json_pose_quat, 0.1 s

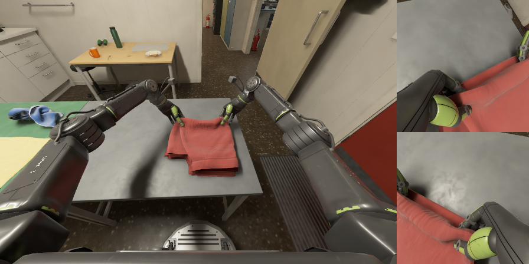R 583 -116 863, -63 47 -61, 76 24 -60, 5, tips 15 36 125, 21 56 126, 3 55 125, -13 51 122, -28 51 109. L 571 78 862, -61 -50 -61, -77 20 61, 3, tips 17 -40 124, 23 -59 126, 4 -58 125, -13 -54 122, -28 -54 109. Base. Head 0 48. Camera 103 0 1327, 67 0 -74, 0 -100 0
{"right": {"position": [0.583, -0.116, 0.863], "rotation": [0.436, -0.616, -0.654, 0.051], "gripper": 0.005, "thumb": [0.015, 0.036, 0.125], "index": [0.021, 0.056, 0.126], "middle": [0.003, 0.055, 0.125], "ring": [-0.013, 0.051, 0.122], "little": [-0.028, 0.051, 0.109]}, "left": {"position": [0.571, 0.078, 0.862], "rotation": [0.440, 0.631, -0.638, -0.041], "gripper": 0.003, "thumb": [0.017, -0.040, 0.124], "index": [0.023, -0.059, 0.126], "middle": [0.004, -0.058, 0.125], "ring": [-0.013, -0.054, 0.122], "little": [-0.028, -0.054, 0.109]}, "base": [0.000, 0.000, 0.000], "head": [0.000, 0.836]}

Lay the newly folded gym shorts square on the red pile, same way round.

{"right": {"position": [0.584, -0.116, 0.865], "gripper": 0.000, "thumb": [0.016, 0.045, 0.122], "index": [0.021, 0.052, 0.124], "middle": [0.004, 0.056, 0.125], "ring": [-0.013, 0.054, 0.122], "little": [-0.028, 0.056, 0.109]}, "left": {"position": [0.574, 0.078, 0.863], "rotation": [0.437, 0.631, -0.639, -0.038], "gripper": 0.000, "thumb": [0.017, -0.054, 0.118], "index": [0.021, -0.049, 0.122], "middle": [0.004, -0.055, 0.123], "ring": [-0.013, -0.056, 0.122], "little": [-0.028, -0.058, 0.109]}}
